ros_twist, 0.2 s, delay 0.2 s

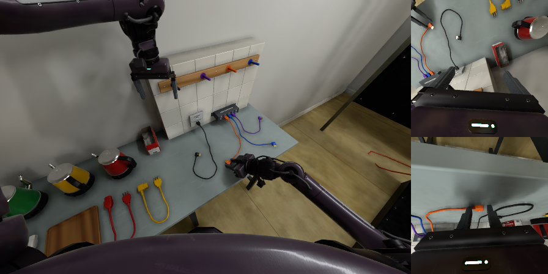R 460 -128 18, 50 50 -71, -71 71 0, 33. L 573 166 337, 0 0 -100, 0 100 0, 110. Camera 132 -1 634, 63 0 -78, -1 -100 0

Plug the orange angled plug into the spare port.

right_twist: {linear: {x: 0.001, y: -0.001, z: 0.000}, angular: {x: 0.00, y: -0.02, z: 0.00}}
right_gripper: {position: 0.000}
left_twist: {linear: {x: 0.000, y: 0.000, z: 0.000}, angular: {x: 0.00, y: 0.00, z: 0.00}}
left_gripper: {position: 0.110}
